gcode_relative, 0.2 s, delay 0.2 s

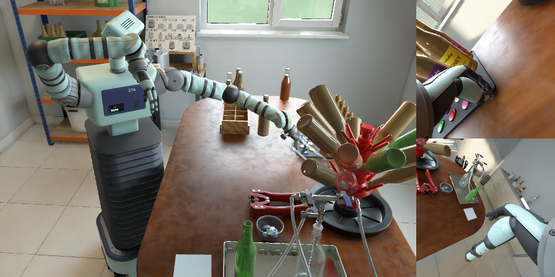R 468 6 425, 0 0 -100, 100 0 0, 81, tips 13 -10 103, 18 89 104, 3 90 105. L 455 732 15, 1 0 -100, -52 -85 0, 0, tips 13 -33 104, 17 -43 104, 5 -43 104. Base. Camera 1519 -311 899, -78 40 -49, 46 89 0

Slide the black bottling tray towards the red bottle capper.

T2 G91 G1 X1.5 Y-1.9 Z0.1 A-0.1 B0.0 C0.5 S0.0
